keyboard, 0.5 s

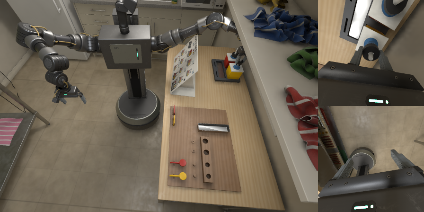R -502 795 542, 0 100 0, -100 0 -4, 110. L 625 779 915, 0 100 0, 99 0 15, 45. Base. Camera 949, 2 84 55, 100 -2 0

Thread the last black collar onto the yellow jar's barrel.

L> f10 x8
